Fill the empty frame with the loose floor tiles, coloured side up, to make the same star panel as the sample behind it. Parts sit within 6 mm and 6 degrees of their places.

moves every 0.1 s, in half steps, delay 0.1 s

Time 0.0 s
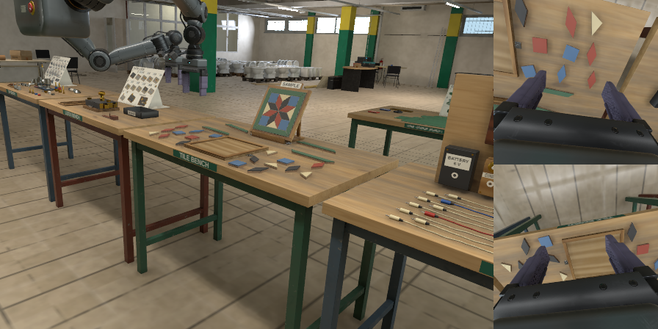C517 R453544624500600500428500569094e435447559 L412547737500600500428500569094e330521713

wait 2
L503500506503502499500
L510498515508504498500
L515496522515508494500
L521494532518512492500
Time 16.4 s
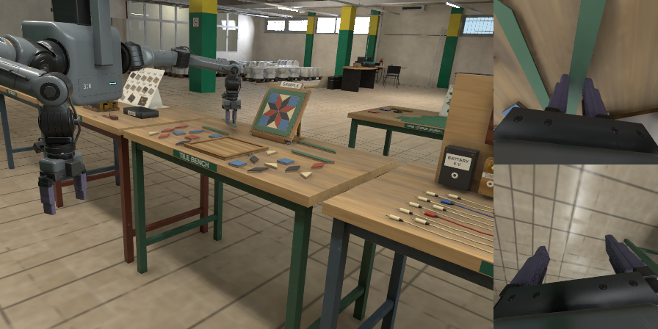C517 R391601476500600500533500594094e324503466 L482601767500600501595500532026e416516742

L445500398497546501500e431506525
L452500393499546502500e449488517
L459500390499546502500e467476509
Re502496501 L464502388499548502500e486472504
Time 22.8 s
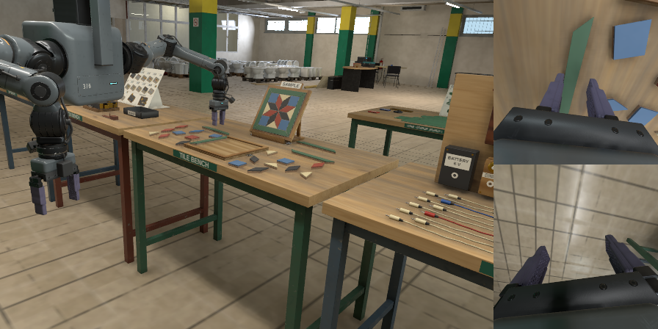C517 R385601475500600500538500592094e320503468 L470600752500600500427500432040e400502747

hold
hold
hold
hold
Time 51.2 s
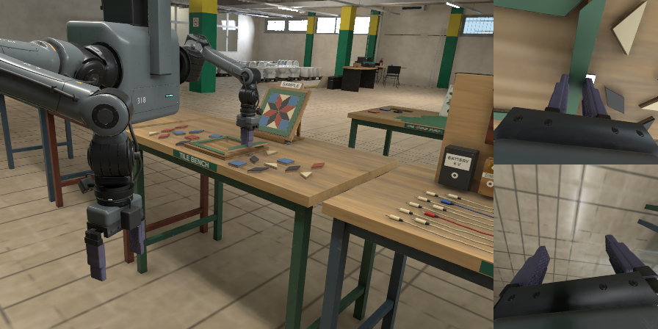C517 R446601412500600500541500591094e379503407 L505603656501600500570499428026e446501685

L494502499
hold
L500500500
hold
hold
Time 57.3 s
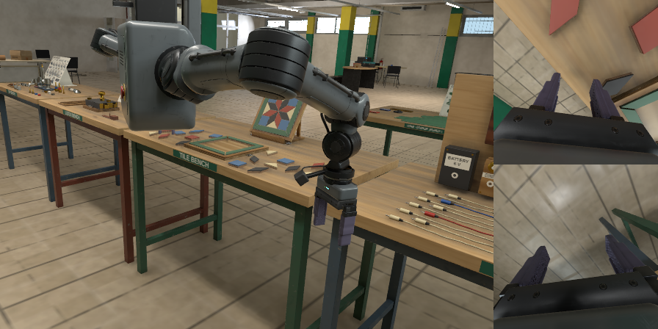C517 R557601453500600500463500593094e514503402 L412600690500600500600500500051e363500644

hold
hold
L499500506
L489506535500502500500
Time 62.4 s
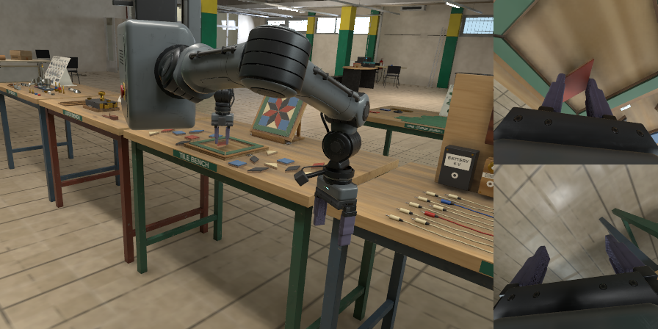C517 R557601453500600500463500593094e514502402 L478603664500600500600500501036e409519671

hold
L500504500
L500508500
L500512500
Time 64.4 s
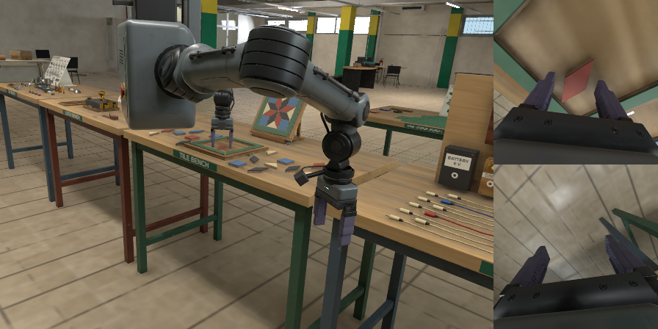C517 R557601453500600500463500593094e514502402 L478607664500600500600500502067e409520672

L505480487500506500500
L513482464500516500500
L525488439500526500500e535500508
L534496416500534500500e555500508
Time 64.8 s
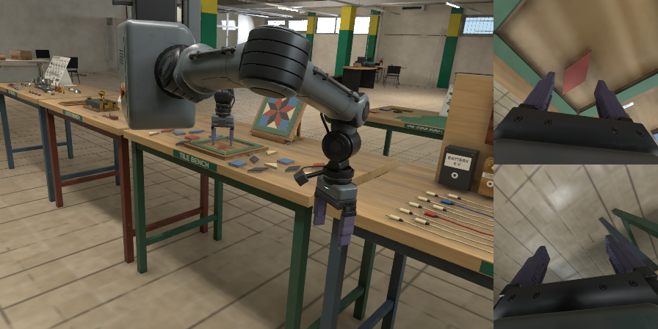C517 R557601454500600500463500593094e514502402 L480603660500600500600500497067e410520672

L538498404500538500500e567498508
L538500400499540502500e585496504
L540500401500542500500e592496499
L538500400498542499500e598484493
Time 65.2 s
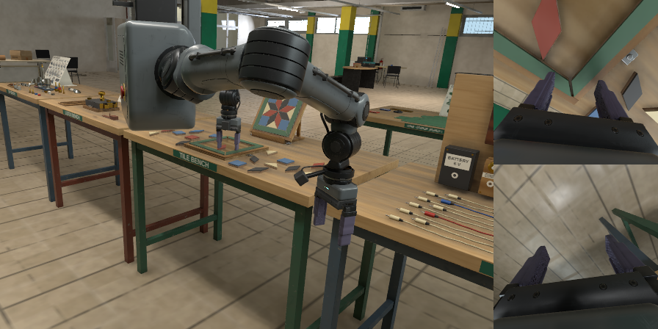C517 R557601453500600500463500593094e514503402 L488603640500600500595500469067e425519673

L534502407498538499500e601474488
L532504419500532500500e595470482
L525510436500526500500e578474480
L517514454500518500500e558476482
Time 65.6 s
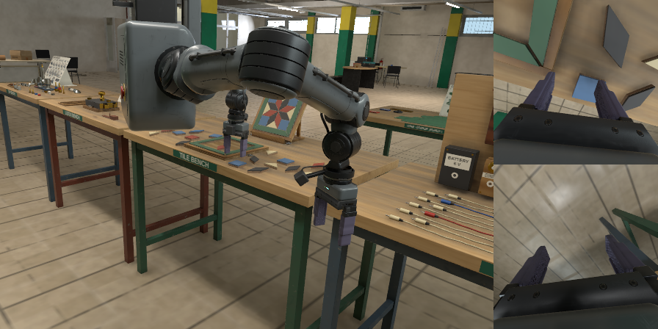C517 R557601453500600500463500593094e514503402 L495603620500600500582500443067e447515670

L508512474499510502500e534486489
Le512494495
L501502498498502499500
hold
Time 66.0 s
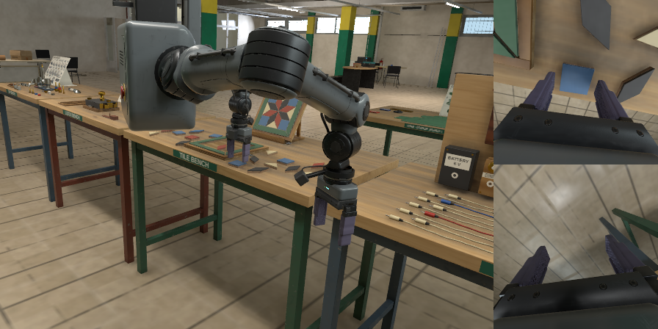C517 R558601453500600500463500593094e514503402 L498605614500600500577500436067e456512667

hold
L499508497
L499516497
L499518497
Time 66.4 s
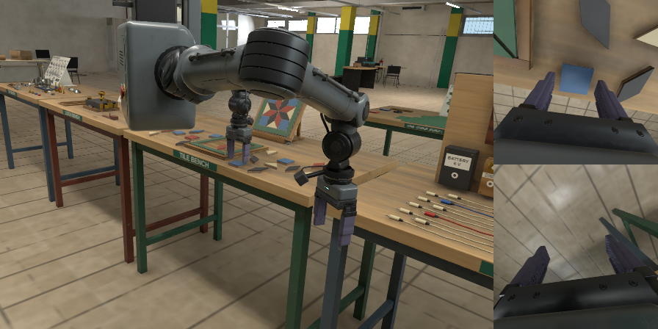C517 R557601453500600500463500593094e514503402 L498606613500600500576500435067e456512668

L500514500
L500508500
hold
hold
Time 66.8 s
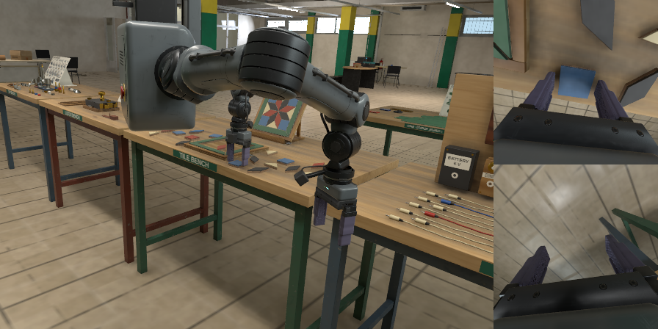C517 R557601453500600500463500593094e514503402 L498609613500600500576500435067e456514667

hold
L500500500500500500460
L500500500500500500460
L500500500500500500460
hold
L500500500500500500460
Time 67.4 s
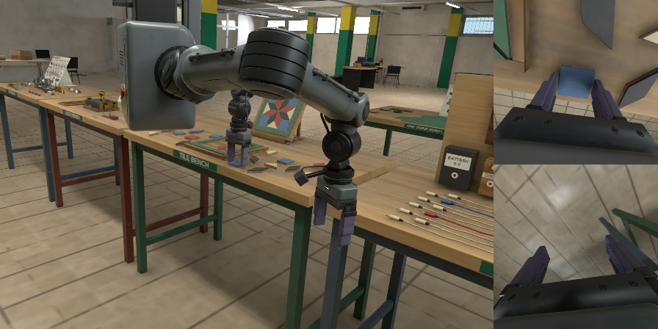C517 R557601453500600500463500593094e514503402 L498609613500600500576500435053e456514667

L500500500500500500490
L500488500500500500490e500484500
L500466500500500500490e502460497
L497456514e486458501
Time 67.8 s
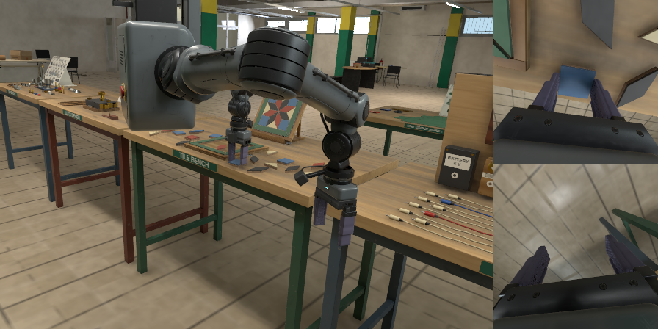C517 R557601453500600500463500593094e514503402 L498607613500600500576499435052e456513667

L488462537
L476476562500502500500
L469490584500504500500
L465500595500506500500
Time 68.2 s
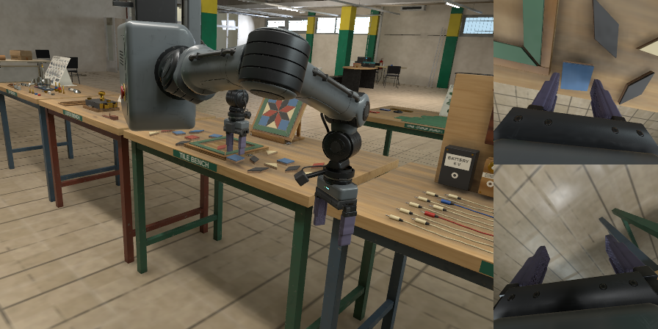C517 R557601453500600500463500593094e514503402 L494600623501600500576499434053e447507670

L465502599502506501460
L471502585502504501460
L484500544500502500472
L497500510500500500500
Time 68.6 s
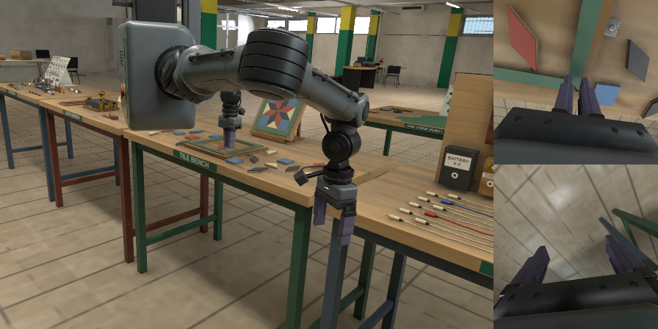C517 R557601454500600500463500593094e514503402 L487601642500600500573500432007e426510673

hold
L503502490500500500540
L519512451500498500540
L536522408500496500540
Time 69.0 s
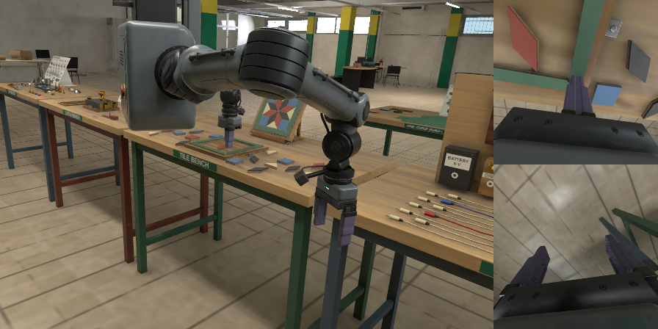C517 R557601454500600500463500593094e514503402 L488601640500600499573499432000e425510673

L537524402500498500540
L527518423500498500540
L512510463500498500540e549494486
L503502490500500500537e517496494
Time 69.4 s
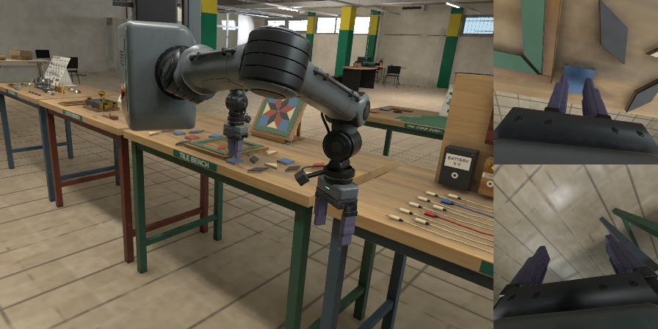C517 R558601453500600500463500593094e514503402 L495606622500600500575500433033e445511671

hold
hold
hold
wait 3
L500510500
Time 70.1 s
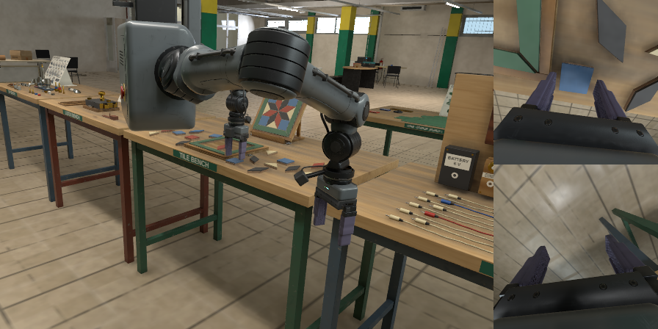C517 R557601453500600500463500593094e514503402 L495605622500600500575500433063e447510670

L498518499
L498518499
L500514500
hold
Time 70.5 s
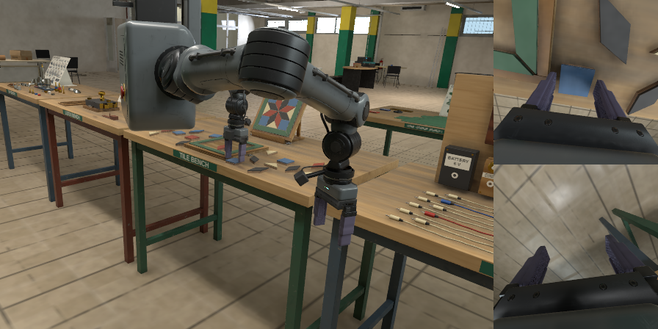C517 R557601453500600500463500593094e514503402 L495608622500600500575500433063e448512670

L500502500
hold
hold
L500500500500498500460
L500500500500498500460
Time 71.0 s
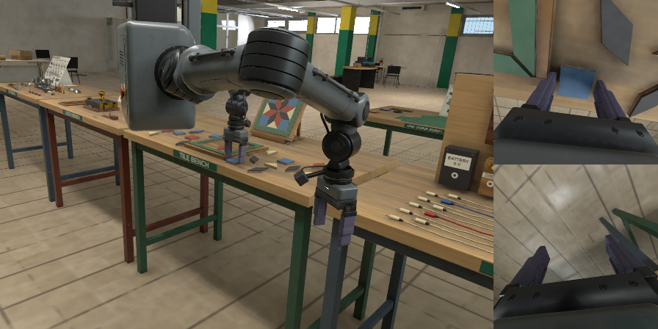C517 R557601453500600500463500593094e514503402 L495609622500600500575500434063e448512670

L500500500500500500460
hold
L500500500500500500460
L500500500500500500490
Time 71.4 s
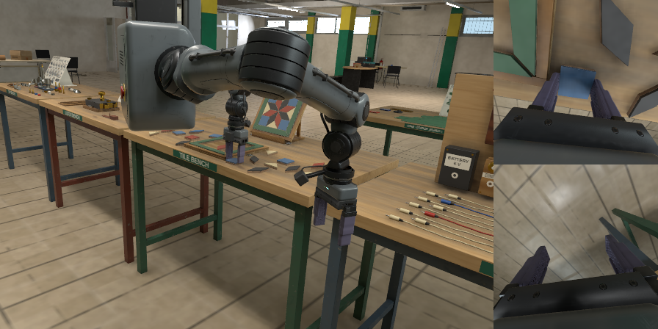C517 R557601453500600500463500593094e514503402 L495609622500600500575500434052e448512670

L500486500500500500490
L500464500500500500490
L495456513
L487464539500502500500
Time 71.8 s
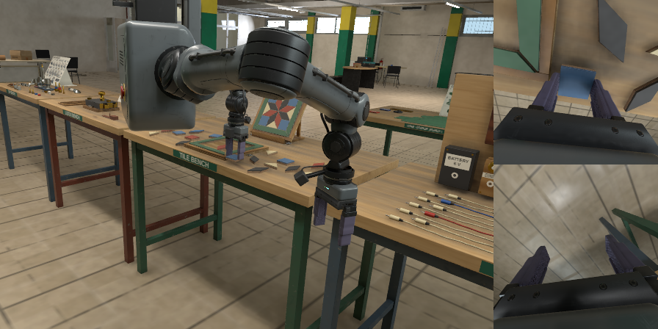C517 R557601453500600500463500593094e514503402 L495604622500600500575500434052e447511670

L476480567
L467492592500504500500e409502511
L464500597
L469502588500504500500
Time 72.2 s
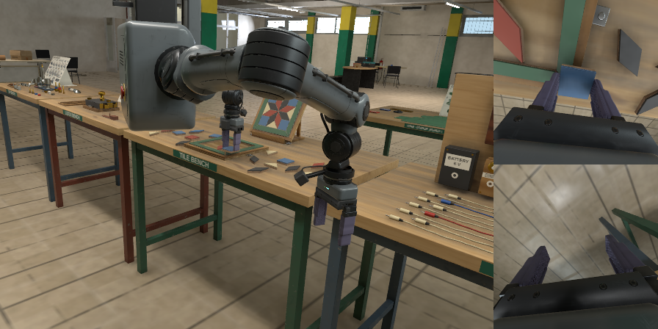C517 R557601453500600500463500593094e514503402 L489601638500600500573499432052e432510673

L475506569
L484512548
L491512529
hold
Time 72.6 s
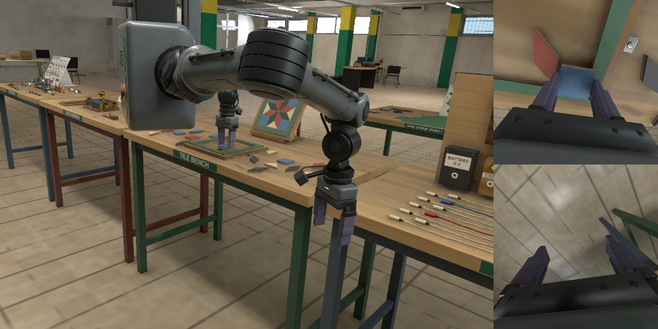C517 R557601453500600500463500593094e514503402 L484603651500600499572500431052e418512673

L499500502
hold
hold
L502504501
L502508501
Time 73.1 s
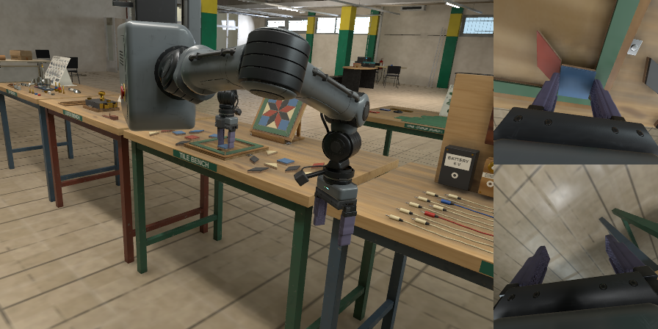C517 R557601453500600500463500593094e514503402 L484603652500600500572500431052e417513673

L500510500
L500510500
L500510500500502500500
L498508499
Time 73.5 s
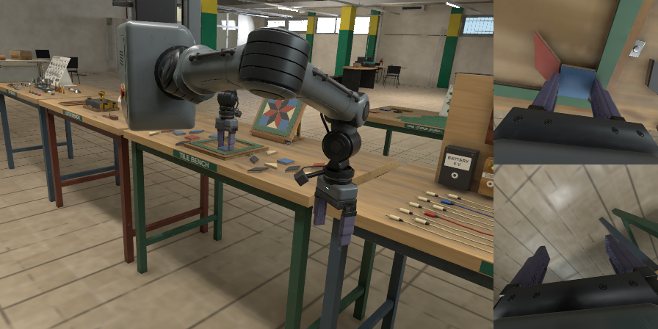C517 R557601453500600500463500593094e514503402 L484605652500600500572500431052e418513673

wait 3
L500500500500500500510
L500500500500500500507
hold
hold
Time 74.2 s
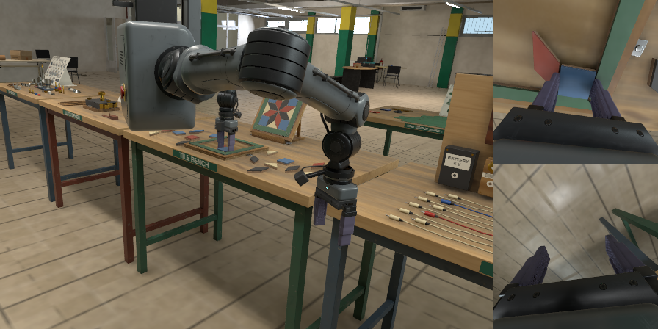C517 R557601453500600500463500593094e514503402 L483606652500600500572500430052e418513673

hold
hold
L500498500
L500490500
L502480497
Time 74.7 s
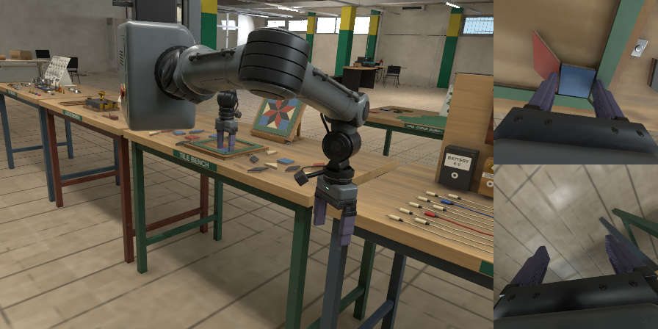C517 R557601453500600500463500593094e514503402 L484606652500600500572500430059e418513673

L514482480
L528492458500498500500
L543498432500496500500e573484500
L553500415500496500500e597478495
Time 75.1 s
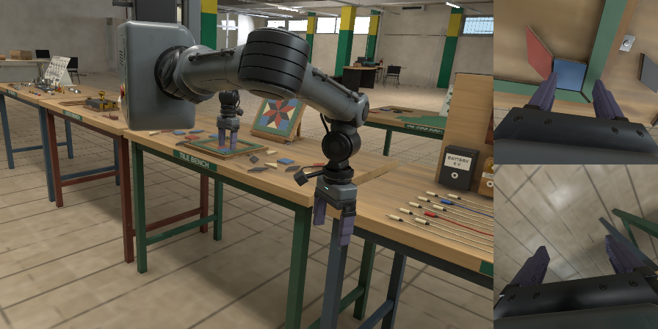C517 R557601454500600500463500593094e514503402 L486603648500600500572500431059e422512673

L557500411502496501500
L555500410500496500500
L555500410500496500500
L555500410500496500500
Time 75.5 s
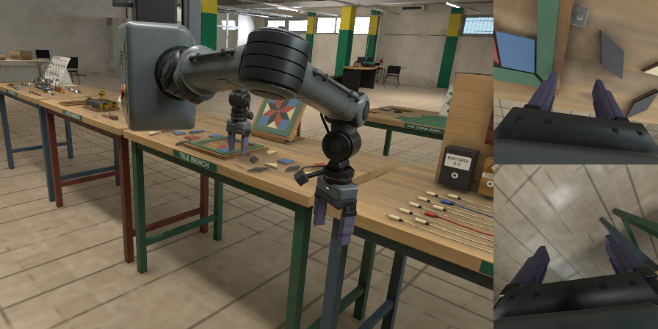C517 R558601453500600500463500593094e514503402 L499603628500600500574500433059e445509671

L558500409498496499500e607482452
L554500411e600472444
L549504422500498500500e589484444
L542508434500496500500e567502455
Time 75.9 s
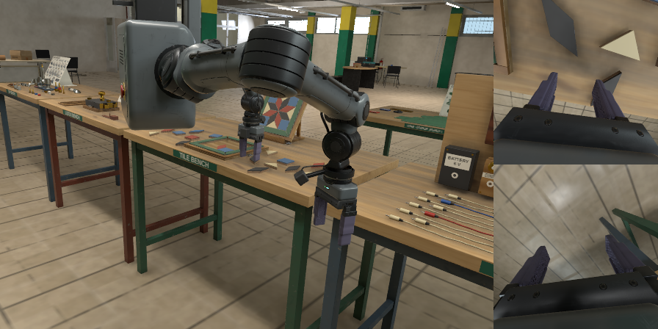C517 R558600453500600500463500593094e514503402 L511603609500600500576500435059e469505661

L530510450e547508465
L518512469
L511508485
hold
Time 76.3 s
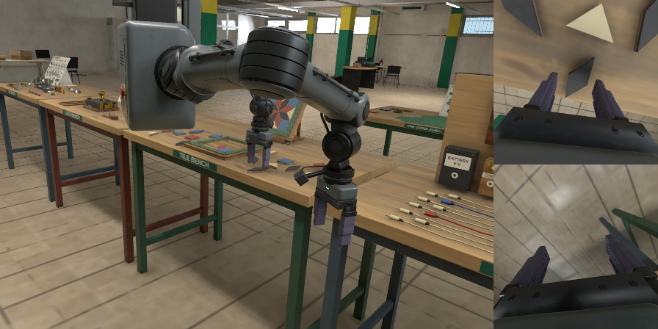C517 R557601453500600500463500593094e514503402 L518605597500600500577500437059e480506652

hold
hold
hold
L500508500
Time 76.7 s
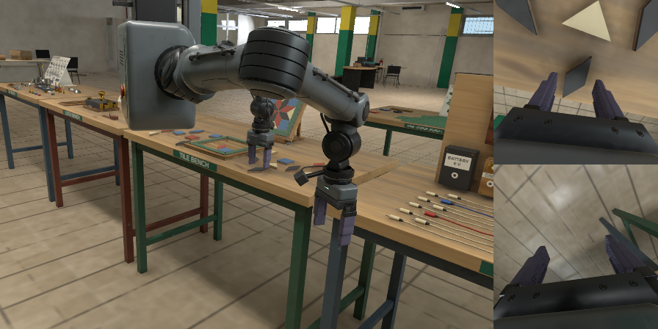C517 R557601453500600500463500593094e514503402 L518606597500600500577500437059e481507652

L497518501
L497518501
L500514500
L500508500
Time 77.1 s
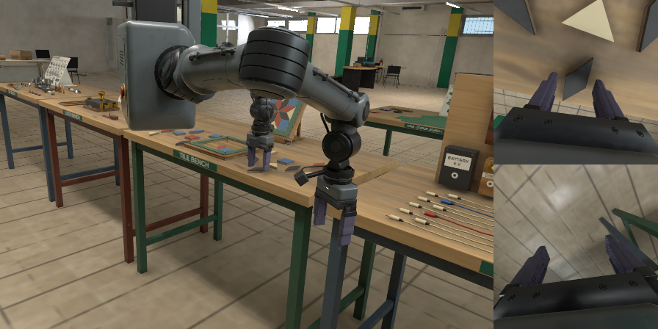C517 R557601453500600500463500593094e514503402 L518608597500600500577500437059e481508652

hold
hold
L500500500500500500460
L500500500500500500460
L500500500500500500460
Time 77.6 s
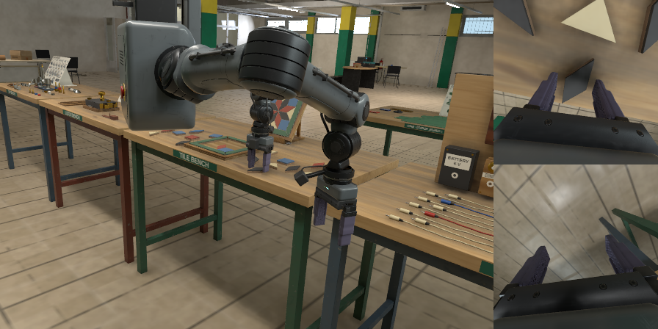C517 R557601453500600500463500593094e514503402 L518609597500600500577500437059e481509652

hold
L500500500500500500460
L500500500500500500463
hold
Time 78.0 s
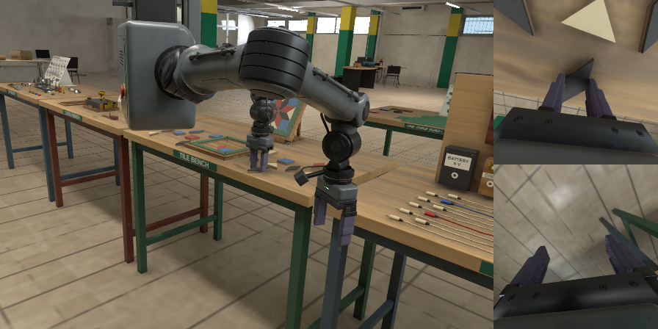C517 R557601453500600500463500593094e514503402 L518609597500600500577500437036e481509652

hold
L500488500
L500464500
L497456514
L490464542500502500500
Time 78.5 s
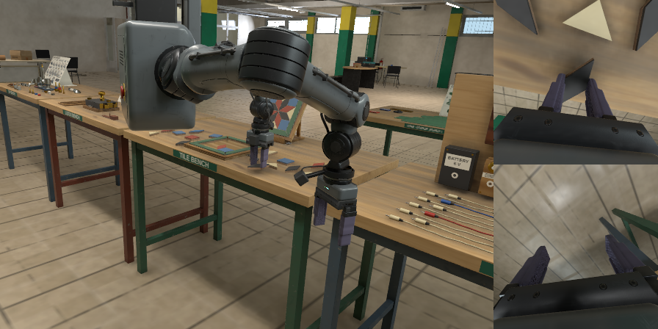C517 R557601453500600500463500593094e514503402 L518604597500600500577500437036e481507652

L480478572
L472492599500502500500e421490550
L468498613500504500500e410492550
L469500616
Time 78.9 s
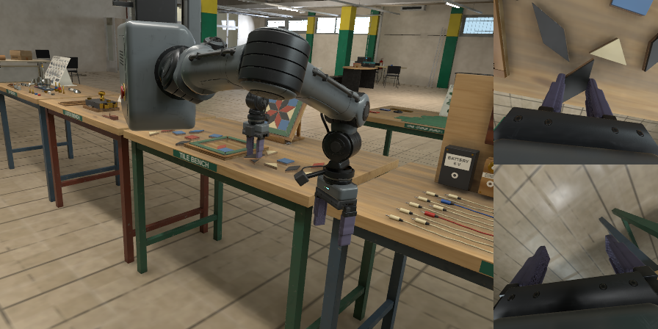C517 R557601453500600500463500593094e514503402 L513601615500600500576500435036e468504661

L469500616500502500500
L468500618502504501500
L468500618
L469500616500502500500e427504516
